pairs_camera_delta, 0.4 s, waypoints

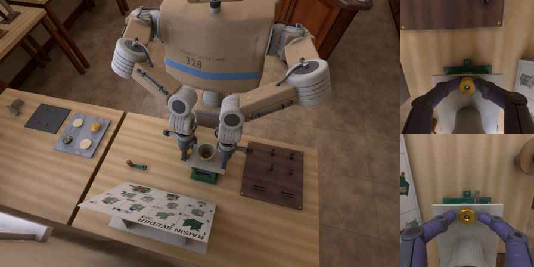R -45 73 847, 4 47 88, 30 -85 44, 32, tips 0 -25 146, 0 24 146. L 100 103 824, 5 47 88, -24 86 -45, 17, tips 0 17 145, 0 -17 146. Base. Camera 913, -4 -47 -88

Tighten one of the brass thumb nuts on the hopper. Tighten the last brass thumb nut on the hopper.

R: position x=-1 y=+0 z=+0 grip=+1 thumb thumb_x=+0 thumb_y=+0 thumb_z=+0 index index_x=+0 index_y=-1 index_z=+0 | L: position x=-2 y=-1 z=+0 rotation rx=+0.0 ry=+0.0 rz=+0.3 grip=+7 thumb thumb_x=+0 thumb_y=+5 thumb_z=+0 index index_x=+0 index_y=-4 index_z=+0 | base forward=+0 left=+0 turn_left=+0.0
